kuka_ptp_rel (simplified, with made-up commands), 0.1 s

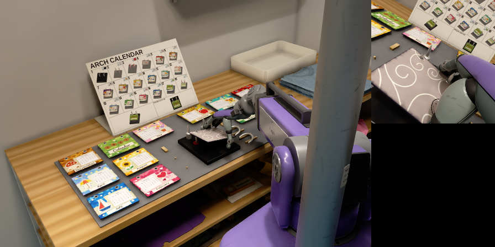R joints 35 77 51 45 -57 -51, 597 -223 50, 8 29 -95, 99 4 9, 93, tips 17 -13 120, 22 113 115, 4 110 121, -12 111 117, -28 99 100. Torso joints 687. Base. Camera -244 536 785, 69 -51 -51, -63 -78 -6

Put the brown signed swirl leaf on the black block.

PTP_REL {A1 -0.30, A2 -0.07, A3 -5.4, A4 -0.49, A5 1.60, A6 -0.32}
